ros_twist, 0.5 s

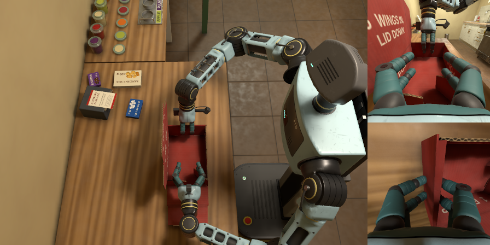R 458 -120 898, 1 27 -96, -1 96 27, 7, tips 18 -10 127, 19 13 129, -19 13 128, -19 -10 127. L 453 66 952, 1 -100 -8, -100 -1 -1, 56, tips 18 36 131, 19 -36 131, -19 -36 130, -19 36 131. Base. Camera 439 514 2184, 2 -46 -89, -100 0 -3

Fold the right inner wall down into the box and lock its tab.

right_twist: {linear: {x: 0.000, y: 0.000, z: 0.000}, angular: {x: 0.00, y: 0.00, z: 0.00}}
right_gripper: {position: 0.000}
right_thumb: {thumb_x: 0.000, thumb_y: 0.000, thumb_z: 0.000}
right_index: {index_x: 0.000, index_y: 0.000, index_z: 0.000}
right_middle: {middle_x: 0.000, middle_y: 0.000, middle_z: 0.000}
right_ring: {ring_x: 0.000, ring_y: 0.000, ring_z: 0.000}
left_twist: {linear: {x: 0.008, y: -0.119, z: 0.065}, angular: {x: 0.07, y: 0.01, z: 0.00}}
left_gripper: {position: 0.070}
left_thumb: {thumb_x: 0.000, thumb_y: 0.015, thumb_z: 0.000}
left_index: {index_x: 0.000, index_y: -0.015, index_z: 0.000}
left_middle: {middle_x: 0.000, middle_y: -0.016, middle_z: 0.002}
left_ring: {ring_x: 0.000, ring_y: 0.017, ring_z: -0.001}
cmd_vel: {linear: {x: 0.000, y: 0.000}, angular: {z: 0.000}}
